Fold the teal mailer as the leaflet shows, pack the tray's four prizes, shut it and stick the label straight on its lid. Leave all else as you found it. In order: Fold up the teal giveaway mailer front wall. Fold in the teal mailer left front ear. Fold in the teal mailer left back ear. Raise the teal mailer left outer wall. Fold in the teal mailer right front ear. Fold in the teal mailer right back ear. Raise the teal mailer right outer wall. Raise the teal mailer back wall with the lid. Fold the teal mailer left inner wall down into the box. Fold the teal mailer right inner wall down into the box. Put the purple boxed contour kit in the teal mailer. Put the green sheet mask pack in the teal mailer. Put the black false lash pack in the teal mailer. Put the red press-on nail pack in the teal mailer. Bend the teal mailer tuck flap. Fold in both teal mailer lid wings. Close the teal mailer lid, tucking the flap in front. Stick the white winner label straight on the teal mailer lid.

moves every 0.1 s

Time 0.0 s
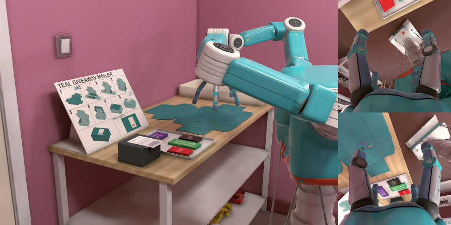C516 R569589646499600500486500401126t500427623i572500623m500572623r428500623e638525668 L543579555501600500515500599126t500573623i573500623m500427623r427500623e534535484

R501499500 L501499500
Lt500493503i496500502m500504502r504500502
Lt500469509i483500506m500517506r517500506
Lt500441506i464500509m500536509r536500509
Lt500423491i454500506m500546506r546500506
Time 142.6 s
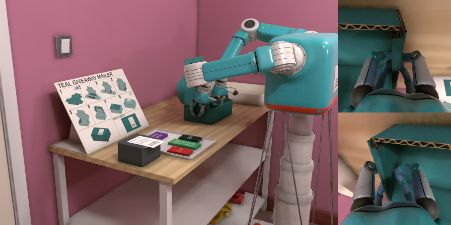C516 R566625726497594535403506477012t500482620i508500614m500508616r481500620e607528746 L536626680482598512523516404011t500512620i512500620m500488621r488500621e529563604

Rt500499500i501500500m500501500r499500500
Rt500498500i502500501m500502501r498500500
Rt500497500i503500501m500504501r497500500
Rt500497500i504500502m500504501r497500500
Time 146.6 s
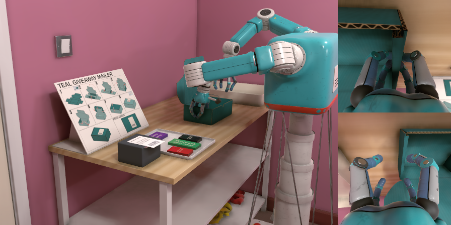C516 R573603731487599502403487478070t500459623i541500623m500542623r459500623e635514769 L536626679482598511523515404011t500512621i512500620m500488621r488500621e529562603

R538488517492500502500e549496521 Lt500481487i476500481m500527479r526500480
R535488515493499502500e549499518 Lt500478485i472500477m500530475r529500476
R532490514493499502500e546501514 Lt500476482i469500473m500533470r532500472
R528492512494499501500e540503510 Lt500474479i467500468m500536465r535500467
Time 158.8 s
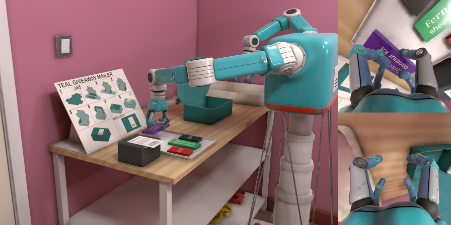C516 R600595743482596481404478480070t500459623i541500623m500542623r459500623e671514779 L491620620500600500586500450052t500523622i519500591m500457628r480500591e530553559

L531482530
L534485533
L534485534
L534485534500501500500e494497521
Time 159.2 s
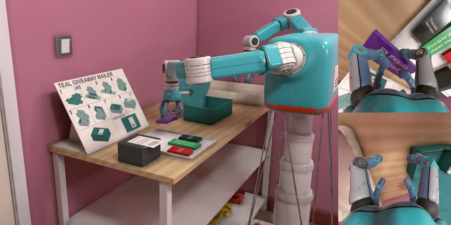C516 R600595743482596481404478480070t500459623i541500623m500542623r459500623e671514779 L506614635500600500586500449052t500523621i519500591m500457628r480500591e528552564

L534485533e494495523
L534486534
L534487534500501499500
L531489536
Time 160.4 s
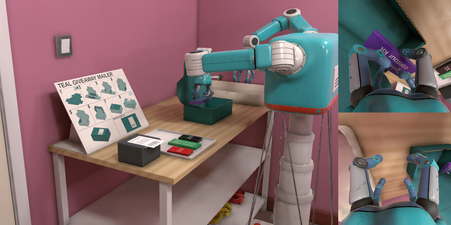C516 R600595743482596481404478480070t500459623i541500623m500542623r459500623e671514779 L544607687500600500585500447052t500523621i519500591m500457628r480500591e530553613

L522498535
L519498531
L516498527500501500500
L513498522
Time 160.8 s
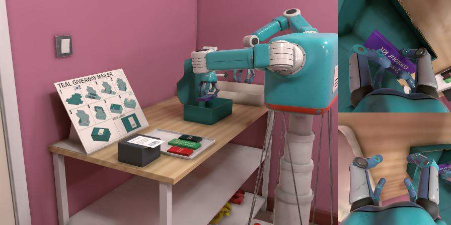C516 R600595743482596481404478480070t500459623i541500623m500542623r459500623e671514779 L552607700500600499584499446052t500523621i519500591m500457628r480500591e537553628

L510498517
L506498509
hold
hold
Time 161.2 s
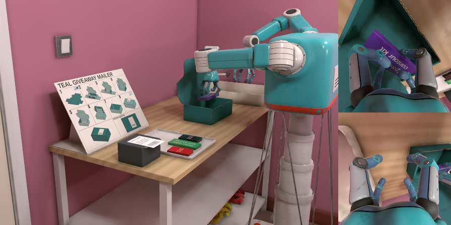C516 R600595743482596481404478480070t500459623i541500623m500542623r459500623e671514779 L554607704500600499584499446052t500523621i519500591m500457628r480500591e540553632

hold
L501507499
L500516499
L500524498
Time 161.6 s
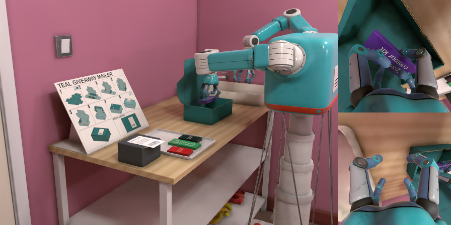C516 R600595743482596481404478480070t500459623i541500623m500542623r459500623e671514779 L553612703500600499584499446052t500523621i519500591m500457628r480500591e540555632

L501529498
L501530499
L500527499
L500524499
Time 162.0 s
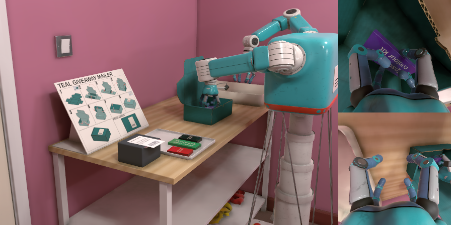C516 R600595743482596481404478480070t500459623i541500623m500542623r459500623e671514779 L553624703500600499584499446052t500523621i519500591m500457628r480500591e542562632

L501519499e503508500
L501514499e502505500
L500509499
L500505500
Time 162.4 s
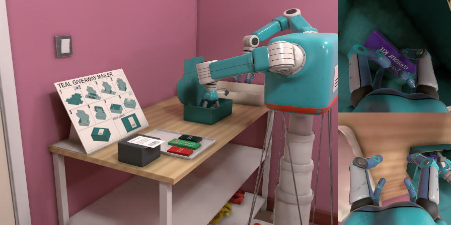C516 R600595743482596481405478480070t500459623i541500623m500542623r459500623e671514779 L553631703500600500584500446052t500523622i519500591m500457627r480500591e543565632

hold
hold
Lt500509501m500504498
Lt500518500m500495497
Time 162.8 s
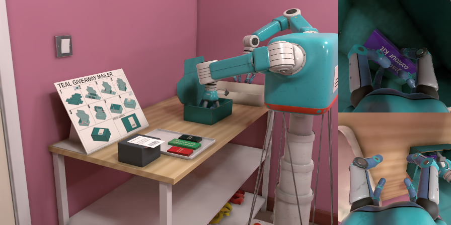C516 R600595743482596481405478480070t500459623i541500623m500542623r459500623e671514779 L553631703499600500584501446055t500527622i519500591m500458627r480500591e543565632

Lt500521499
Lt500518498m500495498
Lt500500501
Lt500491501m500497499
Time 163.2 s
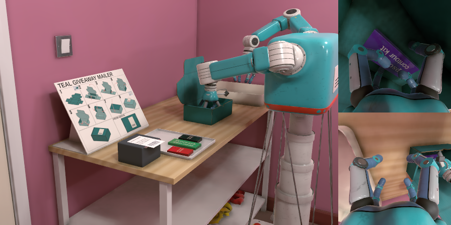C516 R600595743482596481404478480070t500459623i541500623m500542623r459500623e671514779 L553632703500600500584500446074t500543622i519500591m500455624r480500591e543566632

Lt500488501m500497498
L501499499
Lm500498498
Lt500501500
Lt500503501
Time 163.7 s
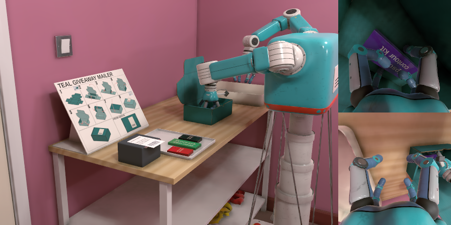C516 R600595743482596481404478480070t500459623i541500623m500542623r459500623e671514779 L553632703500600500584500446068t500534622i519500591m500453622r480500591e543566632

Lt500504501
L500497500
L500489500
L501479500t500501500
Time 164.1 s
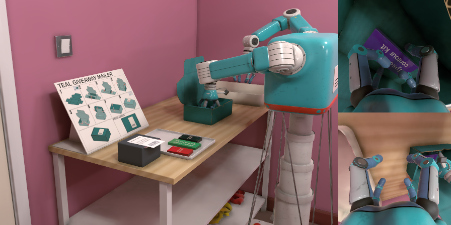C516 R600595743482596481404478480070t500459623i541500623m500542623r459500623e671514779 L553629703500600500584500446071t500537623i519500591m500453621r480500591e543565632

L501470499
L500463497500501500500
L498460491500504500500
L495461482500508500500
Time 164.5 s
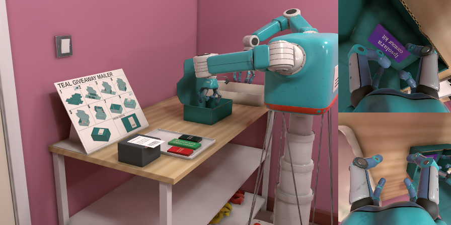C516 R600595743482596481405478480070t500459623i541500623m500542623r459500623e671514779 L553613700500600500582500442072t500538623i519500591m500453621r480500591e539558630

L492472472500513500500e481483474
L490485464500516500500
L489493460499517500500
L488497460499518499500
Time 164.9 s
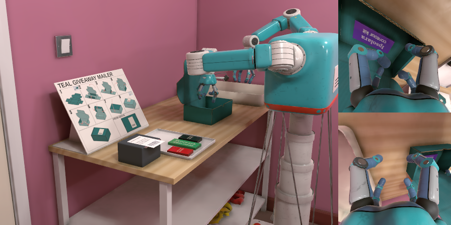C516 R600595743482596481404478480070t500459623i541500623m500542623r459500623e671514779 L548607686500600500568500427072t500538623i519500591m500453621r480500591e531553616

L488498461500518499500
L489498461500517500500
L489497460499518500500
L489498461499518500500
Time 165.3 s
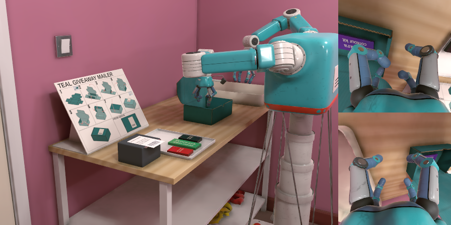C516 R600595743482596481404478480070t500459623i541500623m500542623r459500623e671514779 L542607667500600500542500409072t500538623i519500591m500453621r480500591e526552598

L488498461499517500500
L488498460499517500500
L489497461500518500500
L489498461500518499500
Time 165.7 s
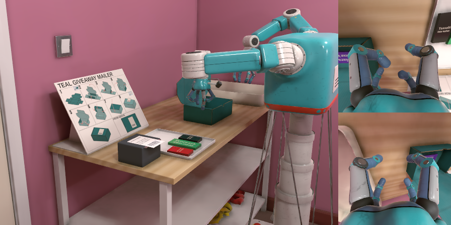C516 R600595743482596481404478480070t500459623i541500623m500542623r459500623e671514779 L537606652499600500519500402072t500538623i519500591m500453621r480500591e525550580

L488498461499518499500
L488498461499518500500e507488460
L489497461500517500500
L489497460500517500500
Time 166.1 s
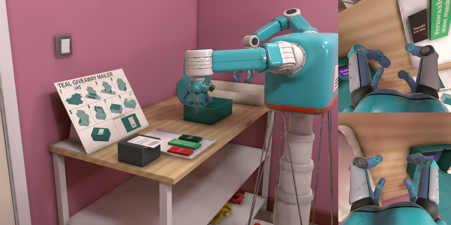C516 R600595743482596481405478480070t500459623i541500623m500542623r459500623e671514779 L531606632500600500489500401072t500538623i519500591m500453621r480500591e528545562

L489498460500518500500
L488498461500518500500
L488499460499518500500
L487501459499517500500
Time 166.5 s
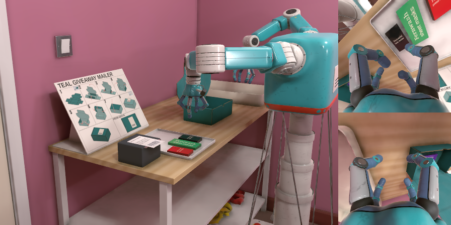C516 R600595743482596481404478480070t500459623i541500623m500542623r459500623e671514779 L526606617500600500466500406072t500538623i519500591m500453621r480500591e536540546

L487506462500515500500
L487512466500512500500
L488517473
L489519480500502500500
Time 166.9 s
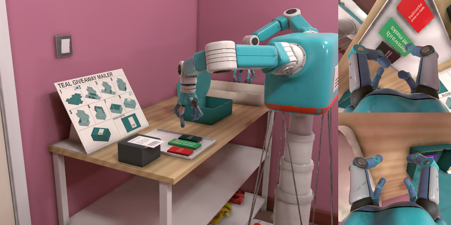C516 R600595743482596481405478480070t500459623i541500623m500542623r459500623e671514779 L520612601500600500450500413072t500538623i519500591m500453621r480500591e543537536

L492518485
L494514489
L497507494
hold
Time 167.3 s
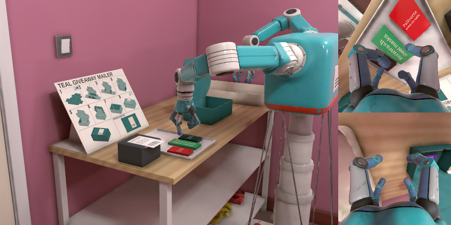C516 R600595743482596481404478480070t500459623i541500623m500542623r459500623e671514779 L517618597500600500450500414072t500538623i519500591m500453621r480500591e544539534

hold
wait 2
Lm500510500
Lm500511501
Lm500510502
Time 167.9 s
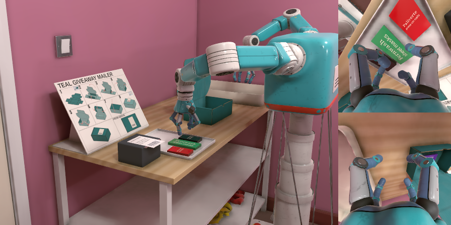C516 R600595743482596481404478480070t500459623i541500623m500542623r459500623e671514779 L517618598500600500450500414066t500538623i519500591m500458622r480500591e544539534

hold
hold
hold
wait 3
L508503497
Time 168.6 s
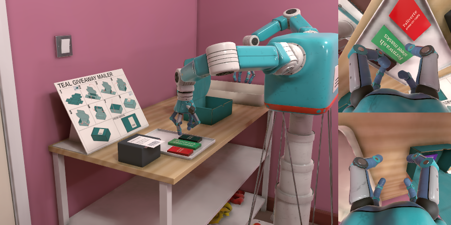C516 R600595743482596481404478480070t500459623i541500623m500542623r459500623e671514779 L517618598500600500450500414061t500538623i519500591m500464623r480500591e544539534

L516507494500501500500
L522510490
L524513489
L520516492
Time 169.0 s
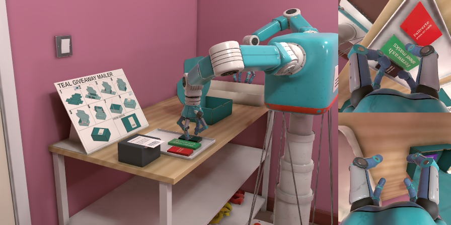C516 R600595743482596481405478480070t500459623i541500623m500542623r459500623e671514779 L526623594500600500449500414061t500538623i519500591m500464623r480500591e547538531

L513517495
L507516497
L502513499
L497508501
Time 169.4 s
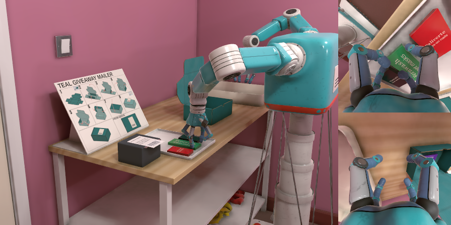C516 R600595743482596481404478480070t500459623i541500623m500542623r459500623e671514779 L529629593500600500449500414061t500538623i519500591m500464623r480500591e547542531

L493502502
L490499503
L489499505
L488499507e492502508
